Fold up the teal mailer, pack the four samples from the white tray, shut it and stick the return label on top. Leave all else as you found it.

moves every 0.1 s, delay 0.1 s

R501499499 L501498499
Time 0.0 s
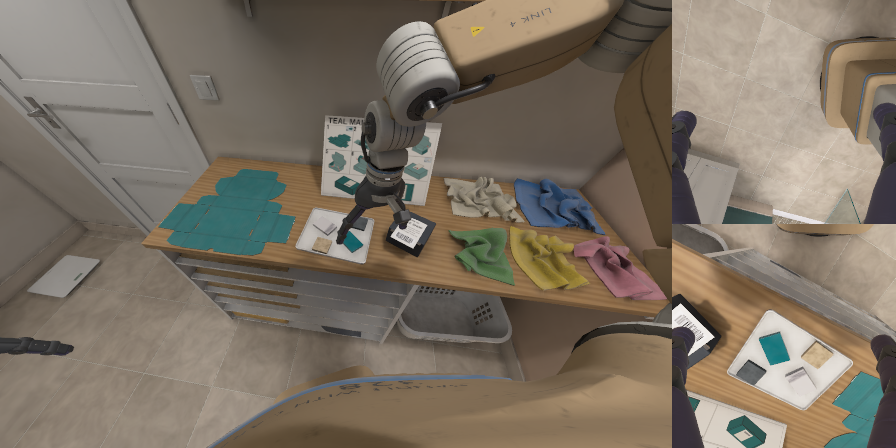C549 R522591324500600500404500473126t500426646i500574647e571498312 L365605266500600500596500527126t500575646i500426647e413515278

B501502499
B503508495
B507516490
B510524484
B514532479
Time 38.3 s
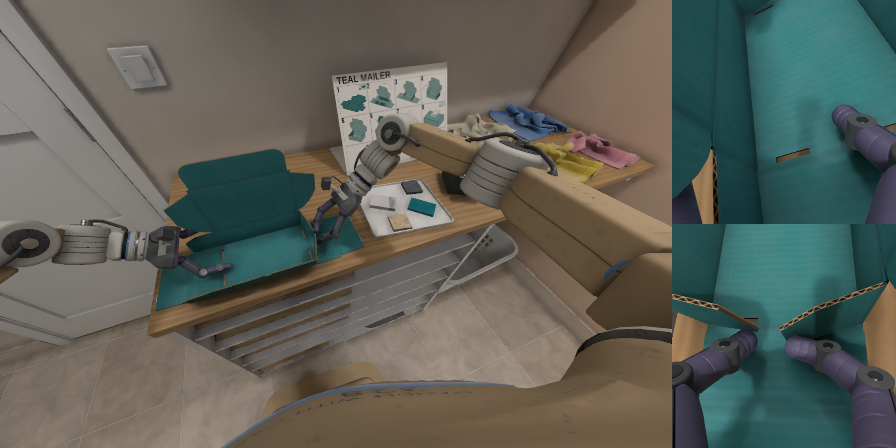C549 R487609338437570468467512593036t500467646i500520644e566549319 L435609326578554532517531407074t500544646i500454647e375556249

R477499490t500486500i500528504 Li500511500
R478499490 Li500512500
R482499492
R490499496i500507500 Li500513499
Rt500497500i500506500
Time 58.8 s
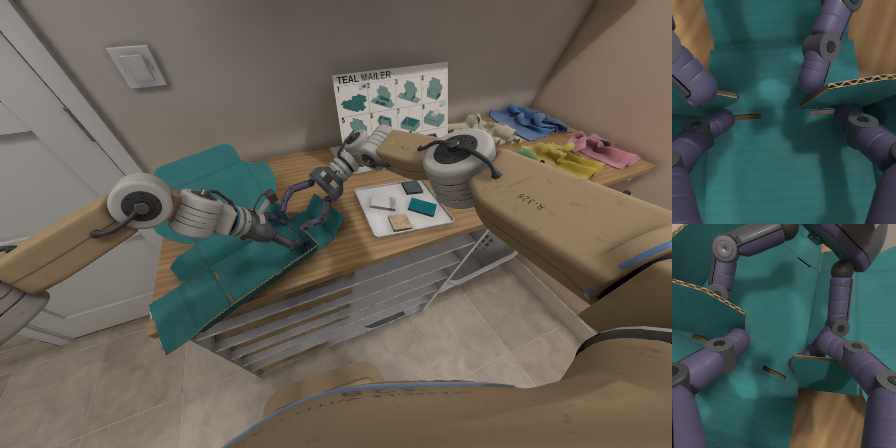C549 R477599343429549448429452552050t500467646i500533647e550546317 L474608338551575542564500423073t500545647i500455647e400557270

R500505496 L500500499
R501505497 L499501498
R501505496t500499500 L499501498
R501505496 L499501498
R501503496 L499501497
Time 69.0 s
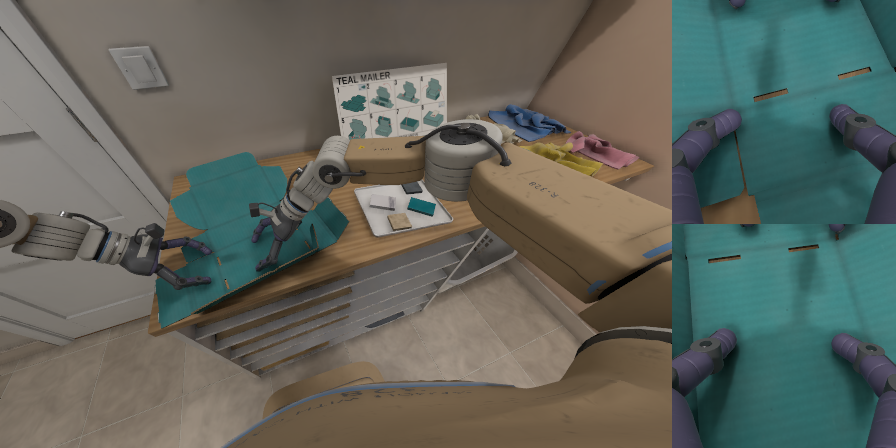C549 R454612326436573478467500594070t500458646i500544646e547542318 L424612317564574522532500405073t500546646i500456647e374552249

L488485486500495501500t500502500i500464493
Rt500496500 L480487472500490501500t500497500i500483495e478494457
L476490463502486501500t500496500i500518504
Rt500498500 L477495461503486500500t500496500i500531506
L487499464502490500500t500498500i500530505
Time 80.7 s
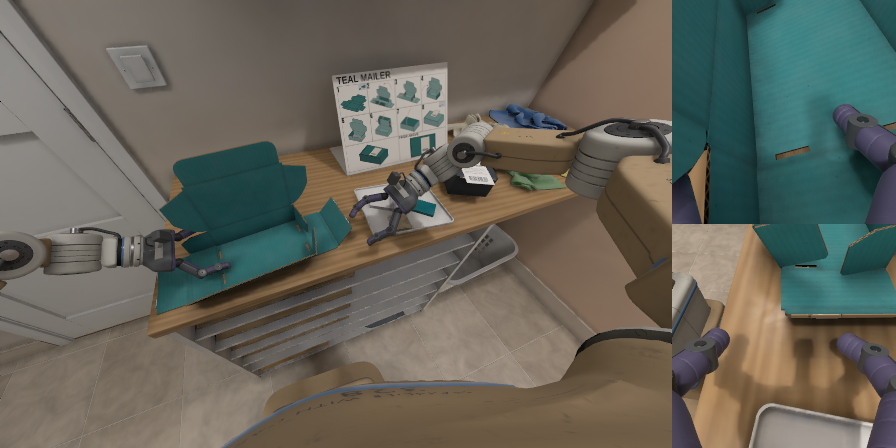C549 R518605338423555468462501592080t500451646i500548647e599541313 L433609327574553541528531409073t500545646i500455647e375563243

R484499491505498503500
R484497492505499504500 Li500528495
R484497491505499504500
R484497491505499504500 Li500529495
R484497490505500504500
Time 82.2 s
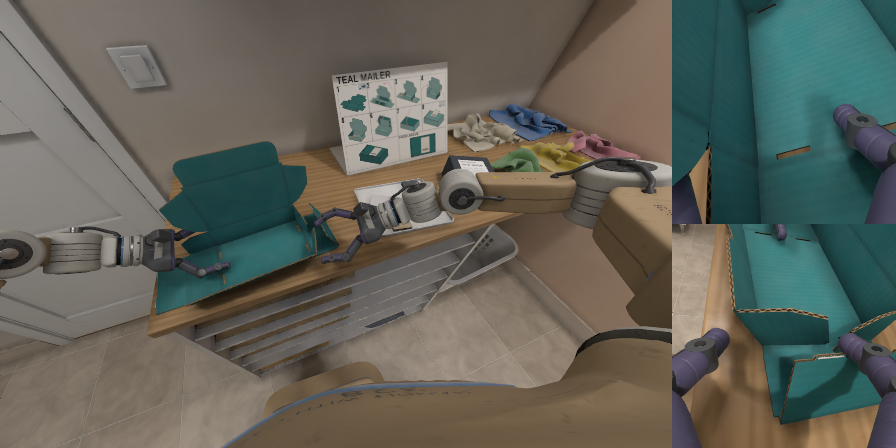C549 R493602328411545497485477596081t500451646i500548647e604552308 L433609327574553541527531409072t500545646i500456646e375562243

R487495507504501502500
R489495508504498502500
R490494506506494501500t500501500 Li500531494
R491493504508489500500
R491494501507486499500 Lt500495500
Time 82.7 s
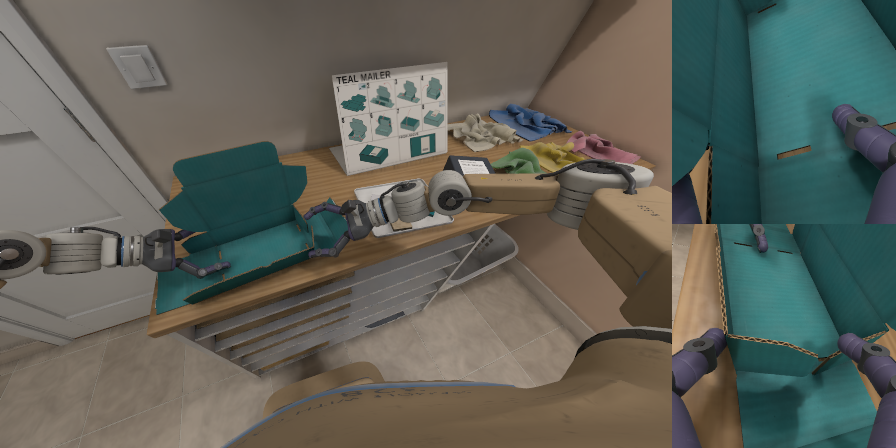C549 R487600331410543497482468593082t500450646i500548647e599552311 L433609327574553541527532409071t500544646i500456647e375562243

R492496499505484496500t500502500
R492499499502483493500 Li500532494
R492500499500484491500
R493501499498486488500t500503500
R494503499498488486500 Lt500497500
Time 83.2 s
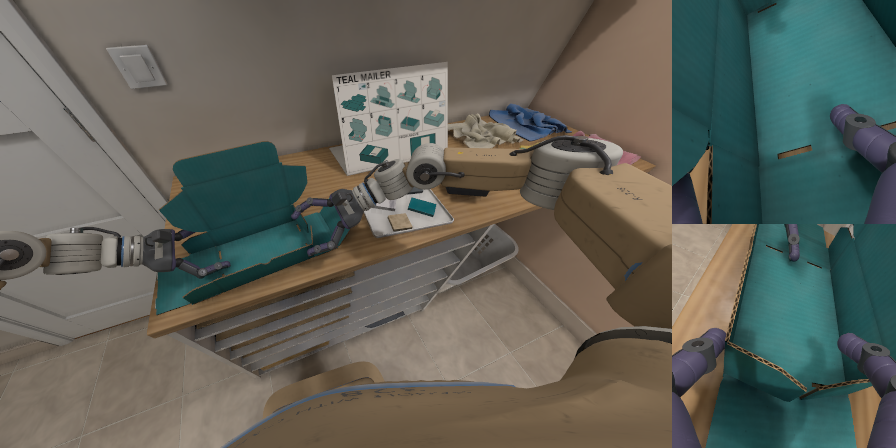C549 R483600331418551474453467582081t500451646i500548647e584544318 L433609327574553541527532409069t500542646i500457647e375562243

R495504499497490484500
R496504499497492484500 Lt500498500
R498502500499496489500
hold
R501500499500500499500
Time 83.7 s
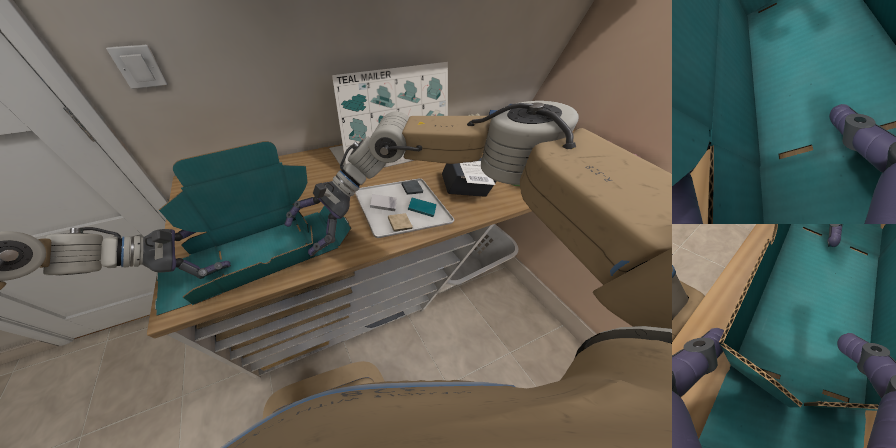C549 R482602331436566461437483576080t500452646i500548647e569537320 L433609327574553541527533409068t500542646i500457647e375563243

Lt500499501
hold
Rt500502501
Rt500500501i500502500 Lt500499500
R504492495t500497501i500503500 Lt500499500
R509481490t500497500i500503500 Lt500501500i500530494
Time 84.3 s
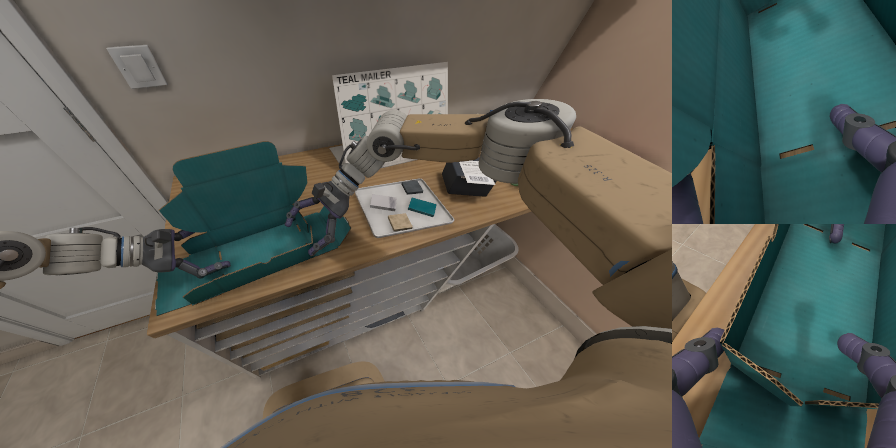C549 R482602331436566461437484576081t500451647i500549647e570536320 L433609327574553541527532409068t500542646i500458647e375563243

R516471488t500497500e523482499
R524467491t500499499 Li500529494
R533470498497502500500
R540480507492506500500 Li500527494
R545489514489509500500
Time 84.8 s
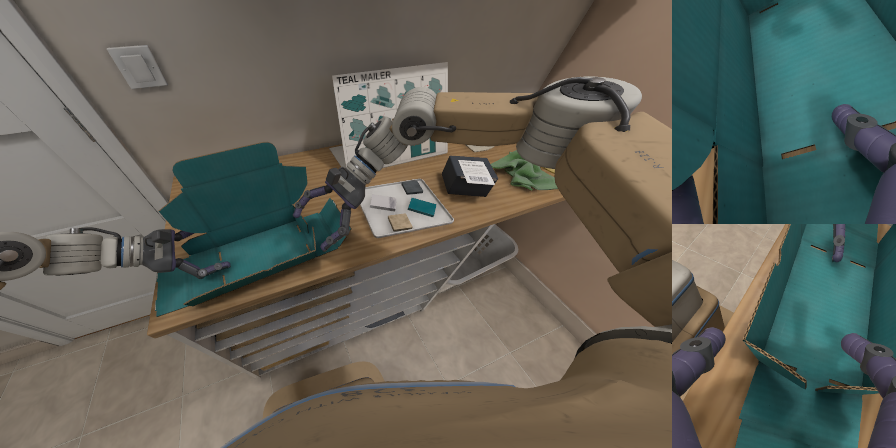C549 R493589328435565462439485578086t500448646i500551647e586529318 L433609327574553541527532409068t500544646i500459647e375563243

R545496518487511499500 Li500526494
R542506519487510499500 Li500526495
R539517518488509499500 Lt500499501i500525495
R532527515491508500500
R524533511494506500500 Li500524495
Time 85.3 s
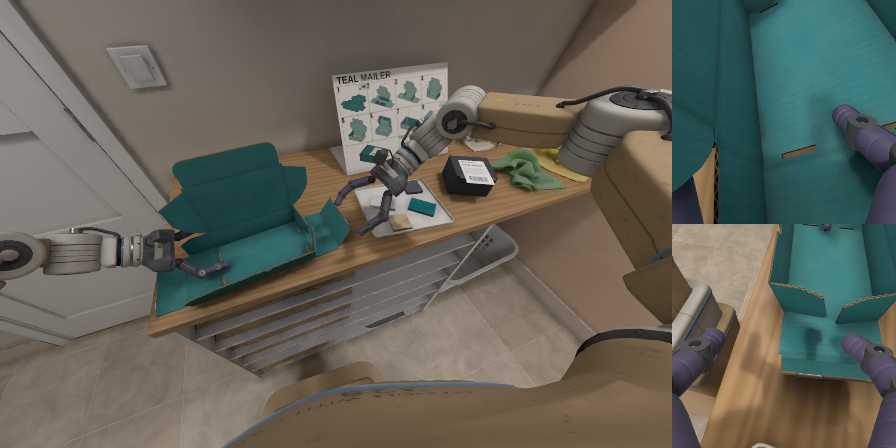C549 R516594338427557461455504589086t500448646i500551647e596534315 L432609327574553541527532409068t500544646i500459646e375562243

R513535505496503499500
R502532499498501499500 Li500523495
R492527495499501499500 Lt500499500i500523496
R485520491498501499500
R482513490498500499500 Li500522496
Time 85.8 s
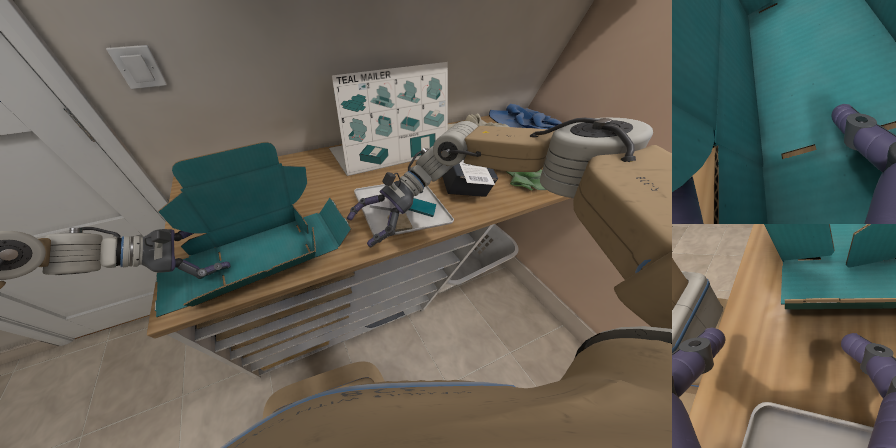C549 R517608339427555461458509590086t500448646i500551647e591543316 L433609327574553541527532409068t500544646i500459646e375562243

R481506490498499500500
R484501492499498500500
R485499492499498500500 Li500521496
R485497492500498501500e491500502 Li500521497
R484496491501499502500e495502502
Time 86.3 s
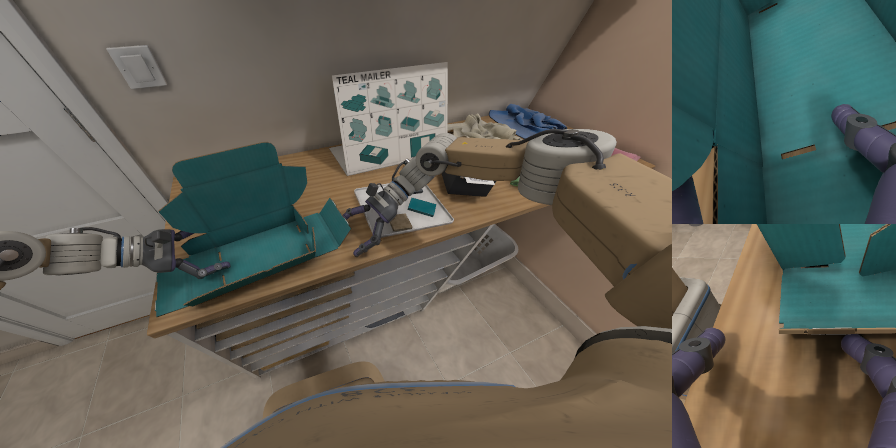C549 R509611335428554457456512589087t500448646i500551647e586545317 L433609327574553541527532409068t500543646i500459646e375562243

R482494489503500504500e503503499 Li500520497
R481492488505502506500
R482491487507504506500i500501501
R483490487508506506500 Li500519498
R486490488509508507500i500500501
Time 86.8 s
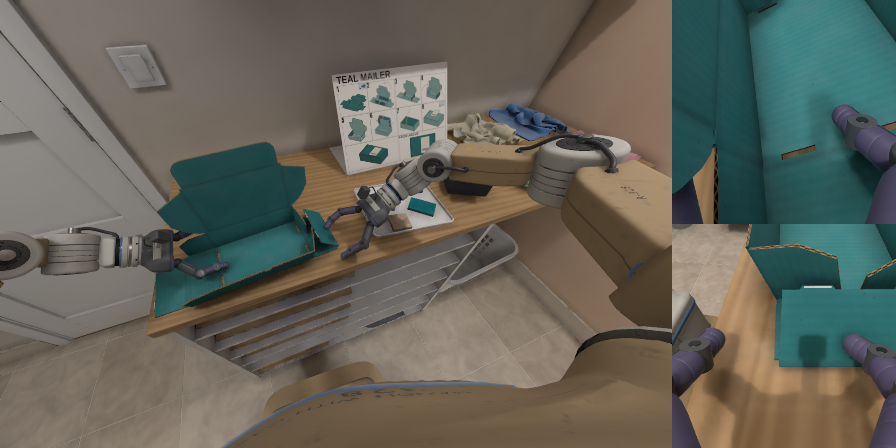C549 R501608331422553466461501592088t500448646i500552646e595547314 L432608326574553541527532409068t500544646i500459646e374562243

R486491489509509507500 Li500518498
R485491491507510506500i500499501
R484492495504511503500 Lt500499501i500518498
R485494499502509502500i500498500 Li500517498
R486495503501506501500
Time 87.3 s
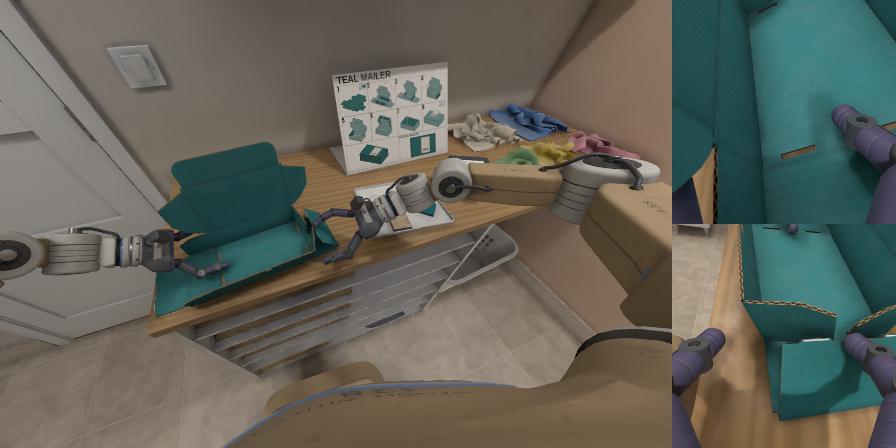C549 R493604329414549488478487597088t500448646i500553647e601552311 L432608327574553541527532409068t500543646i500459646e375562243

R488497506500503501500 Lt500499501
R489497508
R491497507500498500500 Li500516499
R492497508500494500500
R494497506500493500500
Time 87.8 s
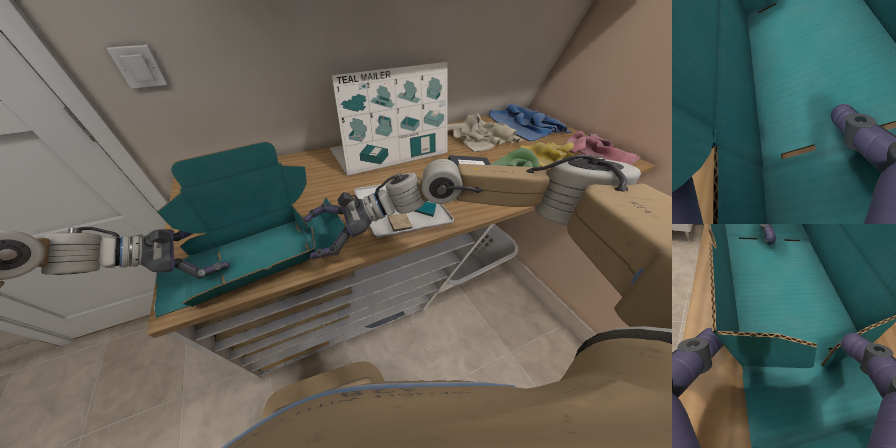C549 R487602332413548489480486597087t500447646i500551647e595552313 L432608326574554541527532409068t500543646i500458647e375562243

Ri500501500
Ri500502500 Li500516499
hold
Ri500500499 Lt500501500i500515499
R502495499i500488500 L502508498501499502500t500514500i500502501
R505488498 L501508500500498501500t500531498i500486503
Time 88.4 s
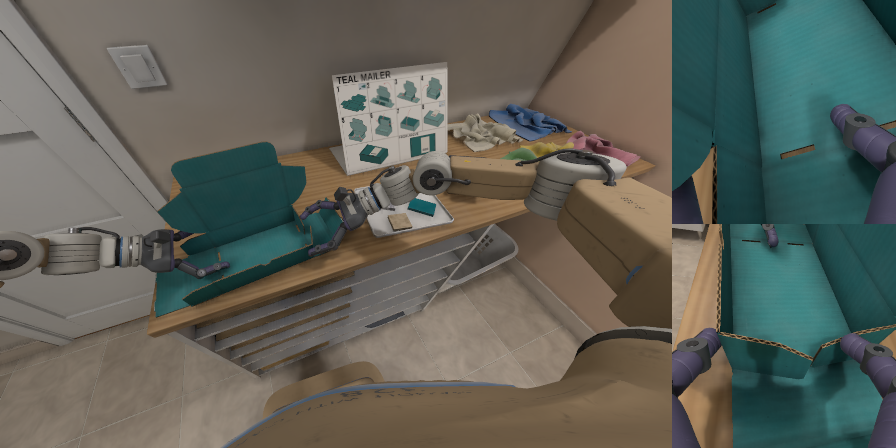C549 R486602333414548485475486596085t500447646i500548646e593551314 L432608326574553541527532409069t500543646i500458647e375562243

R508482499502498499500t500501500i500487500 L500508500499497500500t500538497i500477503
R509480501505495499500i500488500 L500509500499497500500t500534496i500474500
R510480503509491498500t500509501i500490499 L501512498499497500500t500527493i500480497
R511482504512488497500t500527498i500470492 L502513497499497500500t500528490i500487496
R510484506515484496500t500541491i500455479 L501512497499497500500t500528490i500492497
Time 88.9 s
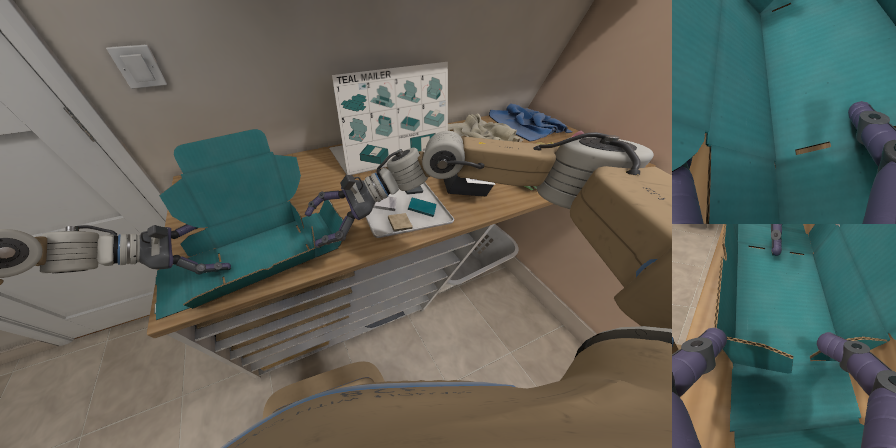C549 R491593334417552481465476590051t500458646i500526645e595544315 L431608328574552543533527410117t500560648i500426647e375563243

R510487507519481495500t500541487i500454475e485468508 L500511497499496501500t500526491i500496498
R509488509521479494500t500497502i500520507 L499511497499496501500i500499499
R509489508521479494500i500532514 L499511497500497501500i500501499
R509490508521478494500i500531512 L498510498500497501500t500516493i500503500
R509491508522479494500 L498510498500497501500t500514494i500505501
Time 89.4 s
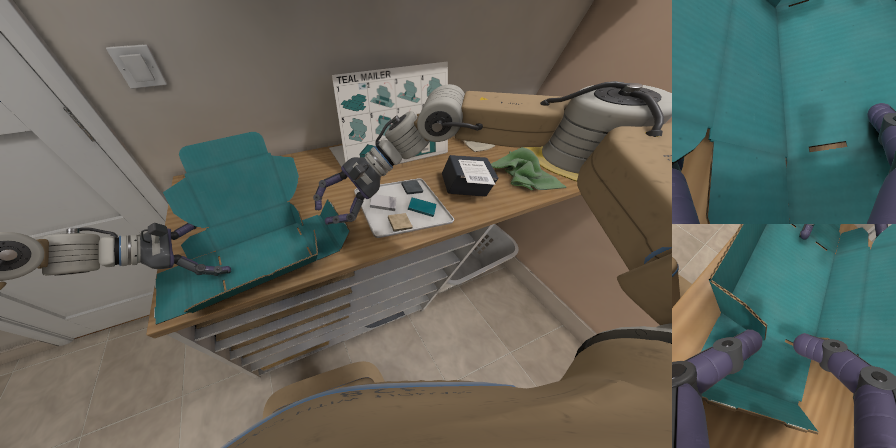C549 R496588338431568475433454559036t500472646i500524645e588528318 L430608329573551545540521411126t500571645i500425645e375564243

R509493508522479494500 L498510498500497501500t500512495
R509496507521479494500 L497509498500497501500t500510497
R509500507521479494500 L497508498500497501500t500509498
R509504507522479494500 L497508498500497501500t500507498
R510507506522479494500 L497508498500497501500t500505498
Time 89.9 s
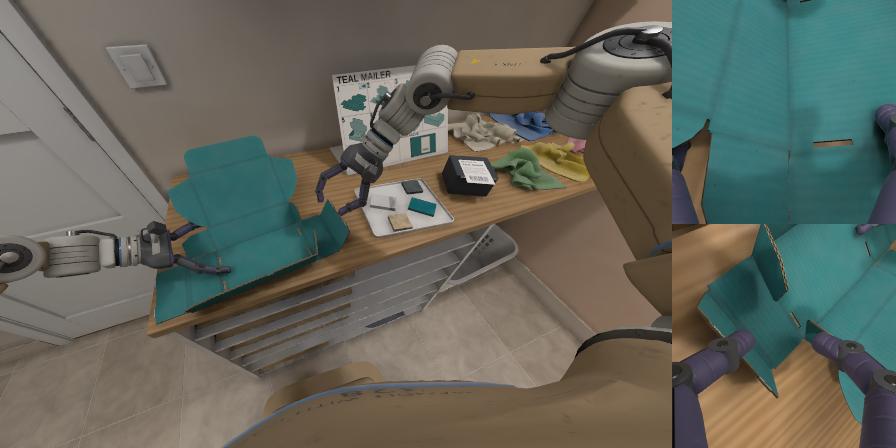C549 R501588343447583481415448509042t500470646i500528646e580516317 L429610330573550547546516413126t500576644i500428646e376565242

R510509506521479494500 L497508499501497501500t500504499
R510511506521479494500 L496507499501497501500
R510512506521479494500e493490498 L496507500500497501500t500501500
R507509504516485496500e495491498 L496507499500498501500t500499501
R503504501508493498500 Lt500497501
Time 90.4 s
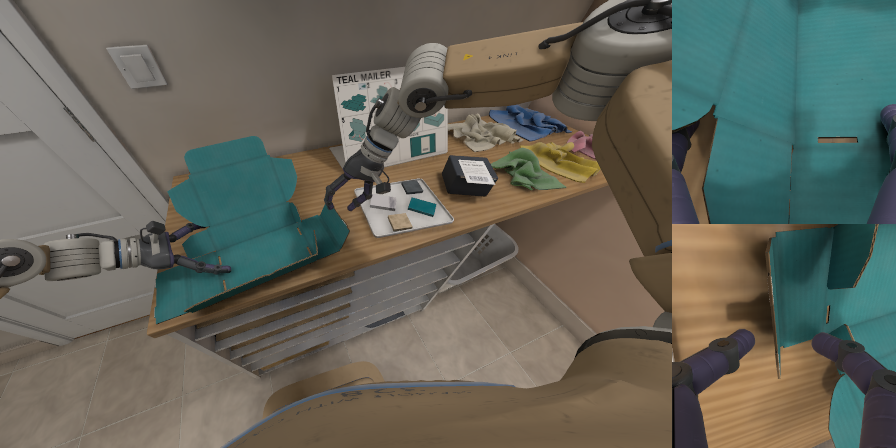C549 R506594347460592496416461462042t500470646i500528646e577510316 L427611331572549549551511415126t500579643i500428646e376566242

Lt500495502
Lt500494502
L498504499t500493503
Lt500492503
Lt500491504
R499499500 Lt500489504
Lt500488504
Lt500488504
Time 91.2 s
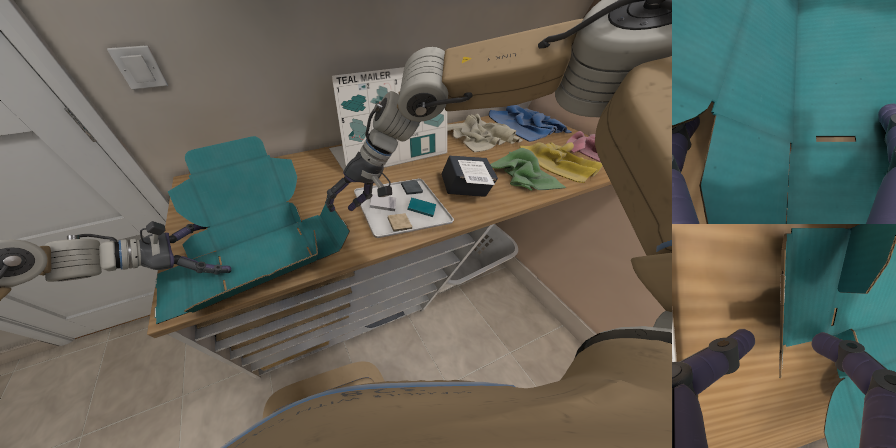C549 R506594348461592497416463460042t500470646i500528646e576510316 L427611331572549549551510414126t500577644i500428646e376566242

Lt500487504
Lt500486504
R500499499 L495503500t500485503i500508500
L485496497t500484501i500513500
L473491492503499503500i500512500
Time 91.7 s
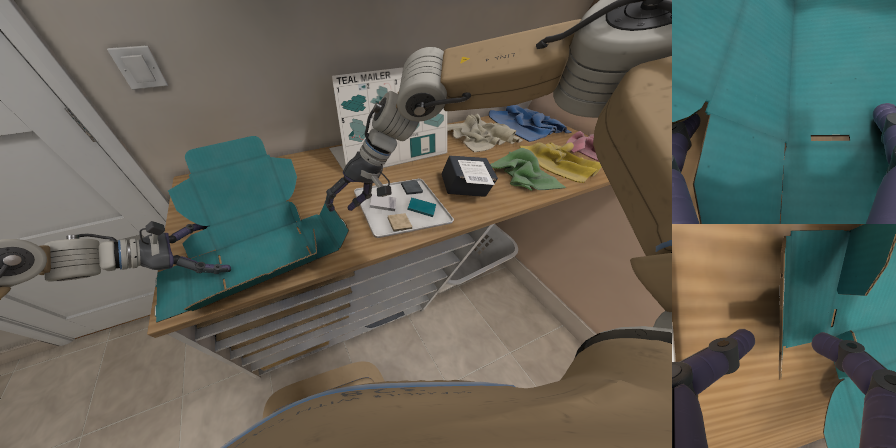C549 R506594348461592497416463461042t500470646i500528646e576510316 L426611331572549548550510414120t500570646i500433647e375565241

L462489485t500492500i500511500
L457491478t500496500i500512500
L459491473499500502500t500496500i500512500
L473490470497501503500t500495500i500511500
L500486467494502505500t500493500i500505500
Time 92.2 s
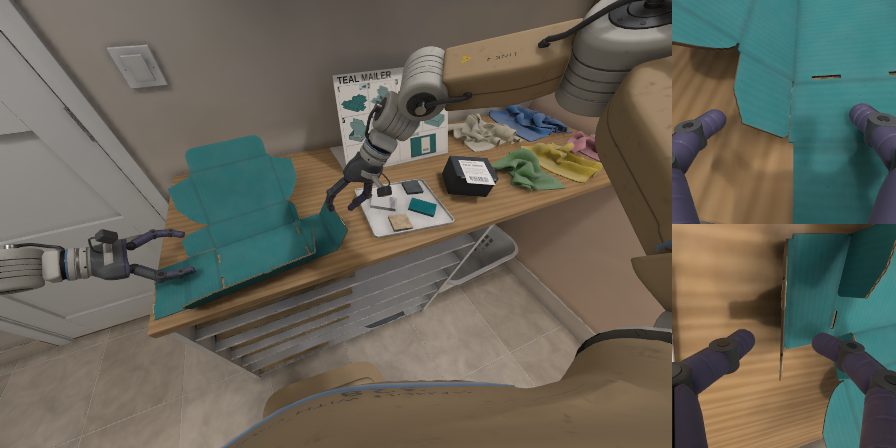C549 R506594347461592497416463460042t500470646i500528646e577510316 L407607321570552549551513415087t500555646i500452647e368558231

L526483469491503507500t500492500i500504500e491487485
L542482481490503508500t500491500i500502500
L548484496490503507500t500498500i500509499
L550487511492503506500t500487499i500527495
L550489519493503506500t500499499i500499500
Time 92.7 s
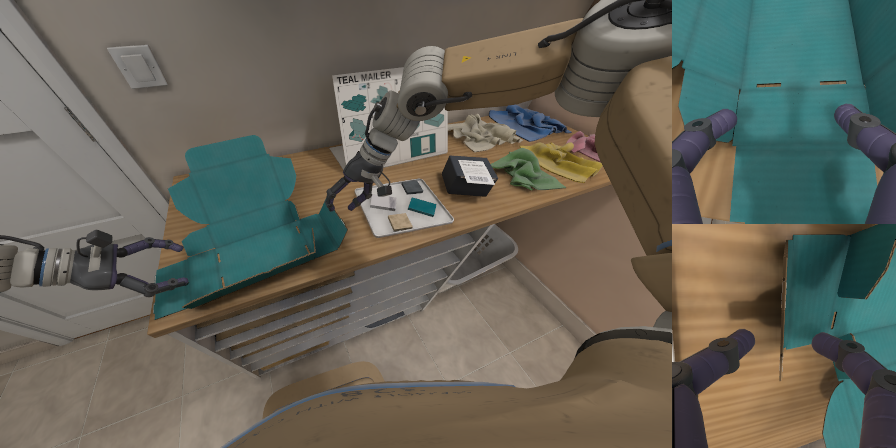C549 R506594347461592497416463460042t500470646i500528646e577510316 L422600312565566538546506411068t500546646i500461646e368555234

L550490522493502505500t500497500i500497501
L548493522494501504500t500504500i500485502
L549500522496501503500
L549506522
L547511521500500501500
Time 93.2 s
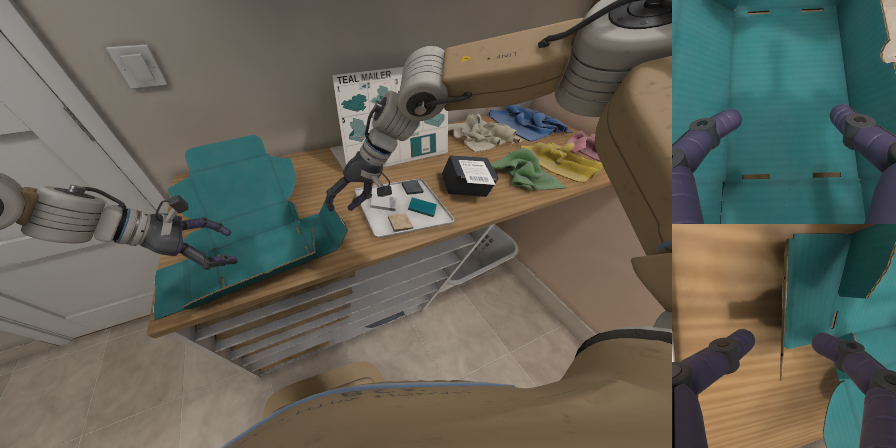C549 R506594347461592497416463461042t500470646i500528646e577510316 L447598323561574529543500410068t500543646i500458647e382555257

L544514520
L536517517
L526520512
L516522506
L509522503
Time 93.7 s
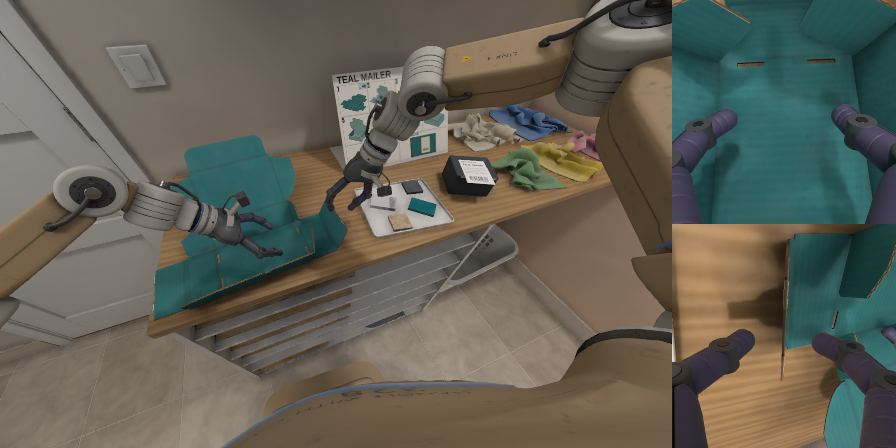C549 R506594347461592497416463461042t500470646i500528646e577510316 L465607332561574528542500409070t500543646i500457647e396560266

L503517501
L500513499e502503500
L499510497
hold
Lt500500501
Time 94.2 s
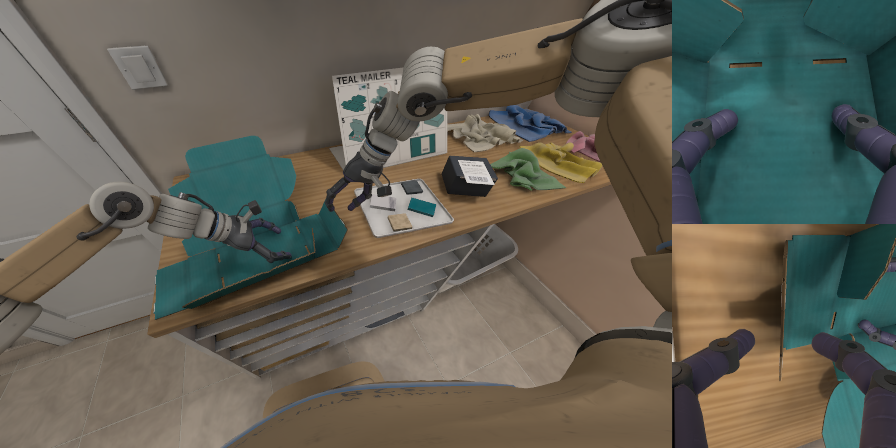C549 R506594348461592497416463460042t500470646i500528646e576510317 L467612334561573530543501410069t500544645i500458646e396561267

Li500499501
R500501499t500504500i500496500
R497507496 Li500498501
R494514493t500504500
R493516493t500504500i500496500
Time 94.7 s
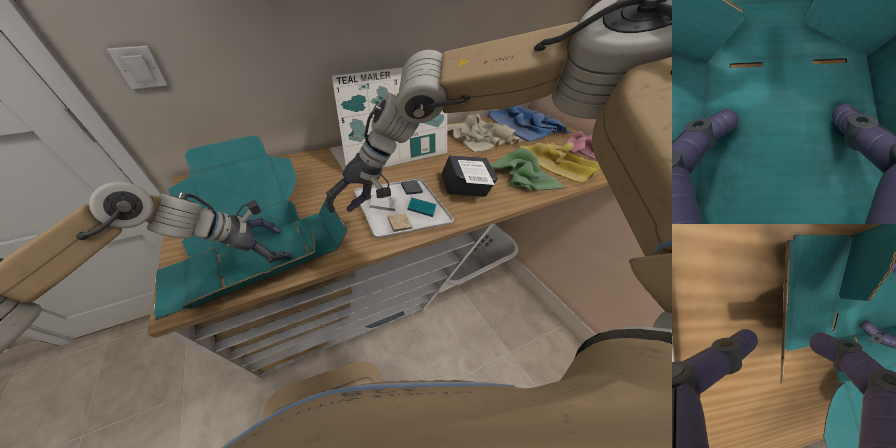C549 R505597347461592497416463461035t500474646i500525646e575512317 L467612334562573529543500410069t500544646i500458646e396561267

R494515494t500504500i500496500 Lt500499501
R495513495t500504500 Li500497502
R496512496t500504500i500496500
R498507498t500504500
R499502499t500504500i500496500
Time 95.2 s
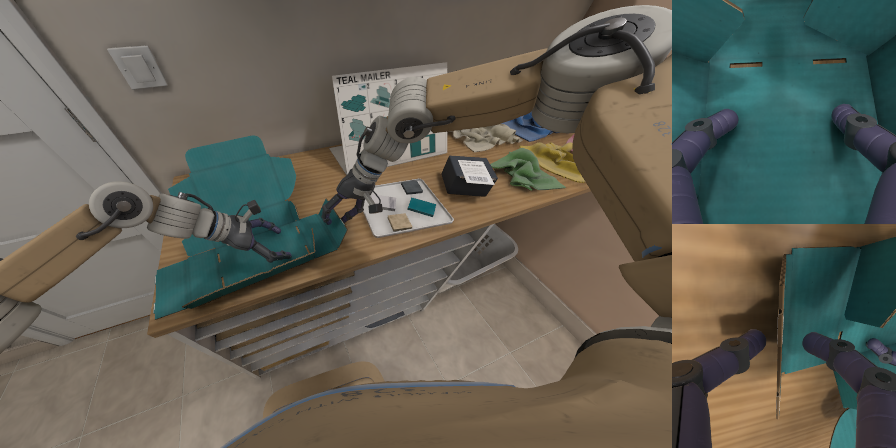C549 R503605345461592497416463460024t500480646i500520646e573516319 L467612334562573529543500410069t500544646i500458647e396561267

Rt500504500i500496500 Li500496501
Rt500504500
Rt500504500i500496500 Lt500499500
Rt500504500i500496500
Rt500504500 Li500495500
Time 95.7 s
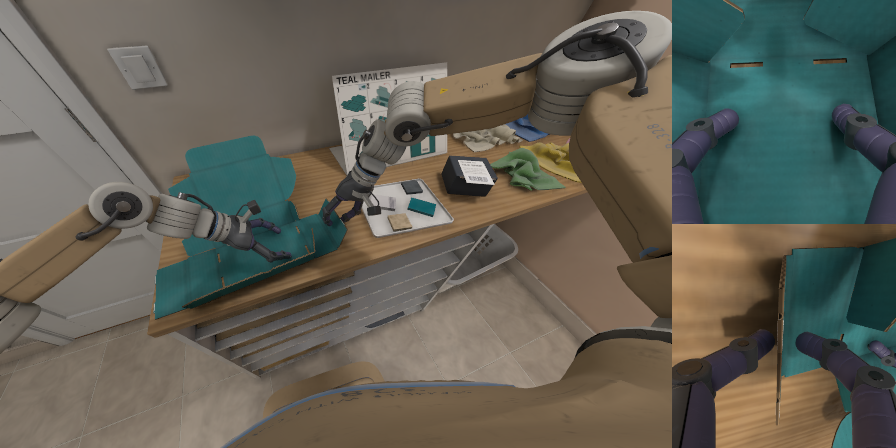C549 R502605345461592497416463460013t500486646i500515646e573517319 L467612334562573530543501410069t500544646i500458647e396561267

Rt500504500i500496500
Rt500504500i500496500
R500498499t500499500 Li500495501
R499494499501500499500i500496500
R498489498502500497500i500496500 Li500495501
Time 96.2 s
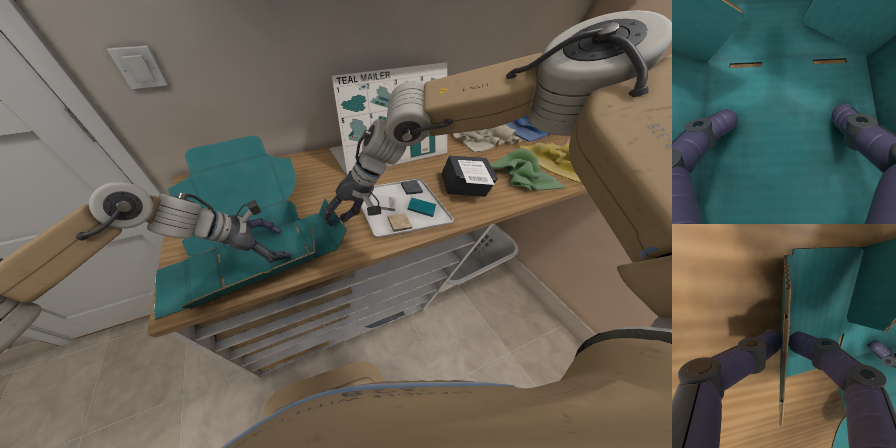C549 R502605345461592497416463461004t500489646i500510646e573516319 L467612333562573529543500410069t500544646i500458646e396561267

R497487497502500496500i500496500
R495486497502500495500i500496500 Li500494501
R494485496503500494500t500504499i500495498
R492484495503500493500t500514494i500482490
R491484495503500493500t500525486i500469478
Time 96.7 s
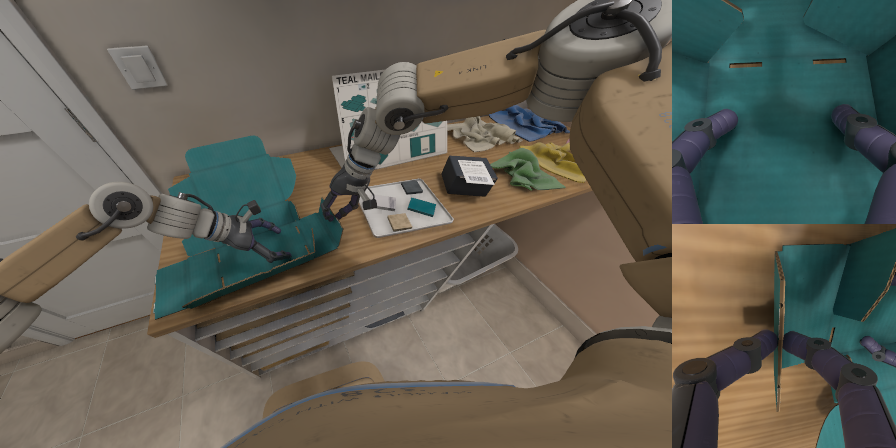C549 R500598344469595501413472459000t500488646i500505646e567509317 L467612333562573529543500410069t500544646i500458646e396561267

R490484495503500493500t500529482i500463470
R489485494503500495500t500527483
R488484493502500496500t500527483i500462470
R487486493502500496500 Li500493501
R487489493502500497500e479490491
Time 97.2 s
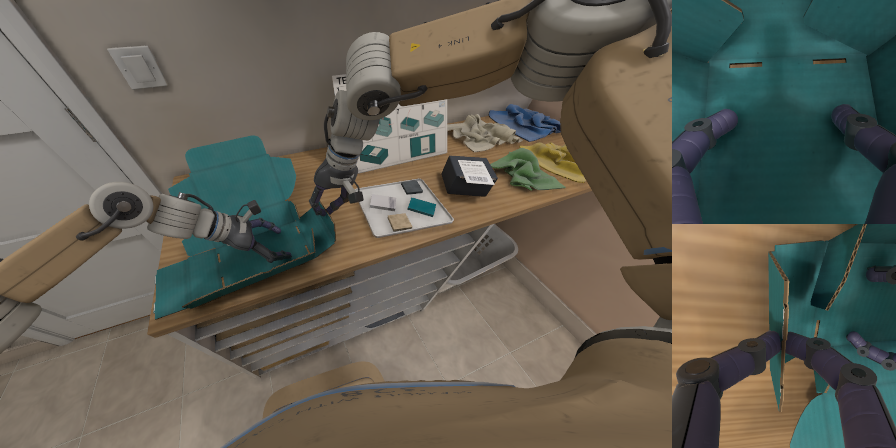C549 R495591341478598505411483458000t500491644i500504645e556503313 L467612333562573529543500410069t500543646i500458646e396561267

R486491492502500497500e480492491
R486491492502500497500
R486493492501500497500
R487495493501500497500
R488496493502500497500
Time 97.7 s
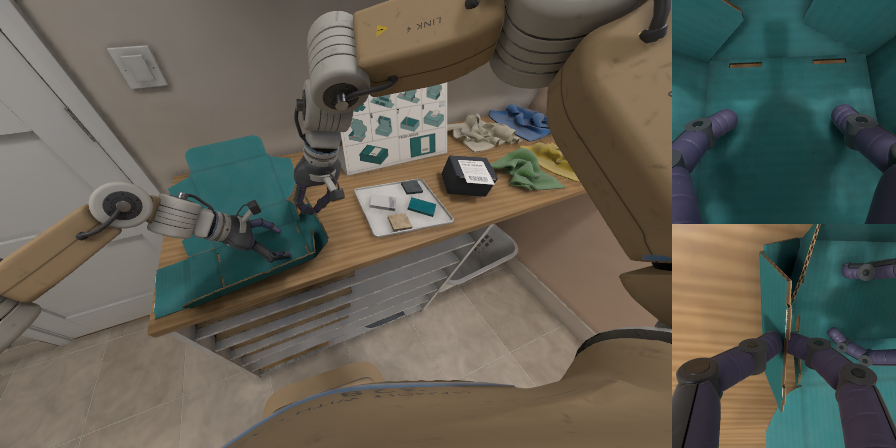C549 R487587337486599508410490458000t500492644i500505645e546500309 L467612333562573529543500410069t500543646i500457646e396561267

R489497493502500498500t500525485i500461469
R493498495
hold
Li500492502
hold
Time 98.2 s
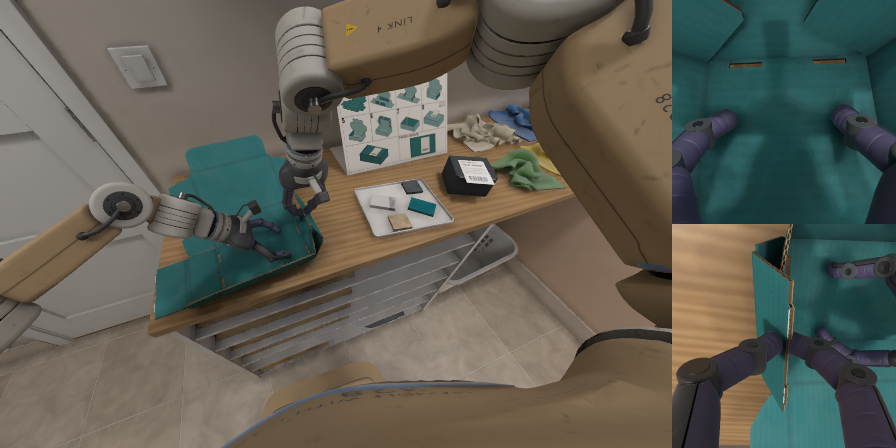C549 R484586336488599510410493457000t500492644i500505646e542500307 L467612333562573530543500410069t500543646i500458646e396561267

R501500500t500518491i500470480
R503500501t500505498i500490496 Li500492501
R505500502t500499500i500501500
R506497503t500497500i500503500
R507493503t500495500i500506499 L499508498i500491500
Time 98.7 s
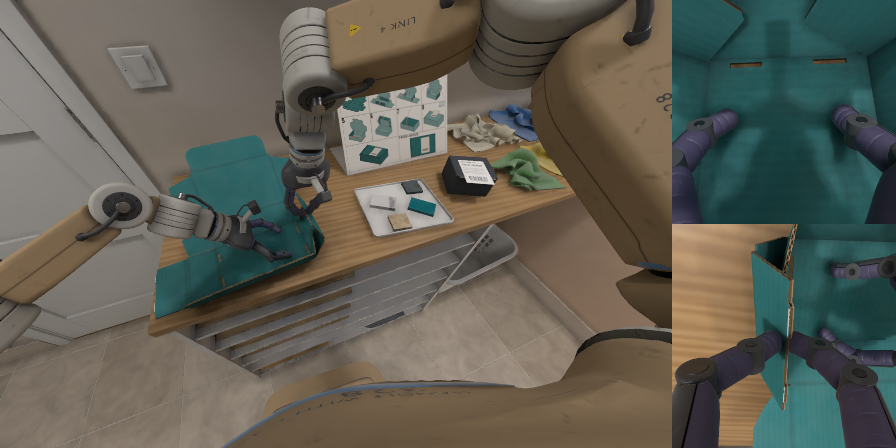C549 R486586337487599510410493457002t500489645i500508647e543500308 L467612334561573530543501410069t500543646i500458647e396561267

R507487502t500480501i500521499 L498501497
R505484501t500466501i500532500 L493492494
R500481500499502500500t500472501i500529501 L479482487499499500500t500500501
R493482497497505500500t500486500i500518500 L466475480501498497500t500501500i500501500
R484488493494509501500 L460474476502496495500i500506500
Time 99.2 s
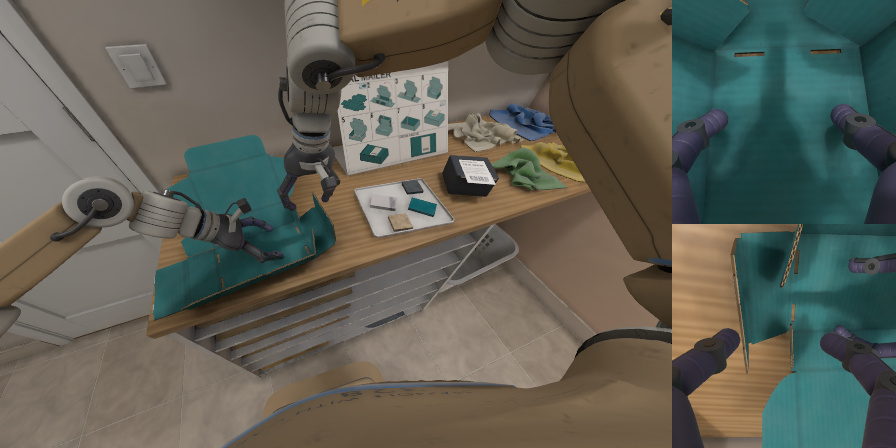C549 R486579337487599508409492460067t500456646i500540647e544496305 L459606329561573531544500410077t500543647i500450647e389559261

R476495492490515503500 L458475475502495494500i500507499
R473502492485523504500 L458478477502494493500
R474505493480530505500 L456480479503494492500
R476508492479533506500 L454485481503494492500
R477511491478534507500 L452489483503494493500e477493456
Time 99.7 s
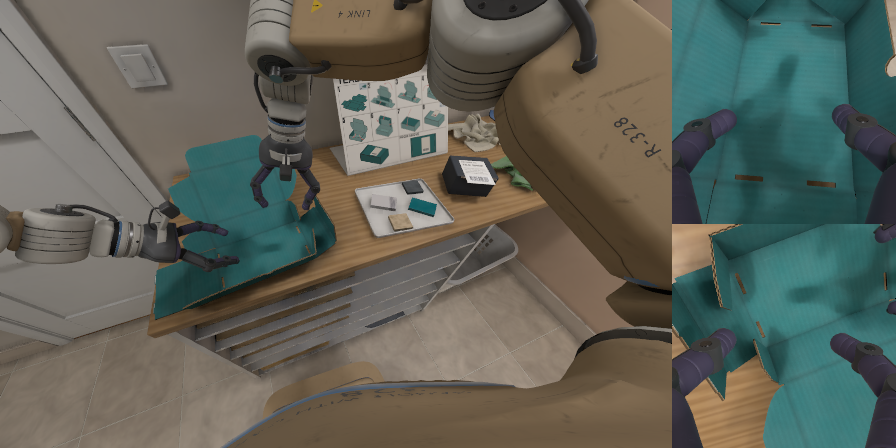C549 R473580333479597487402480507070t500456646i500543646e531507304 L437596318565564541554499416070t500544646i500457646e372559240

R480515491478534507500 L452492484503494493500e481490459
R482518491479533506500 L452493485503494493500
R484521491479533506500e511532515 L452495487503494493500
R485523490478533507500 L452498492503494492500
R486523490480532507500 L461506509503494493500
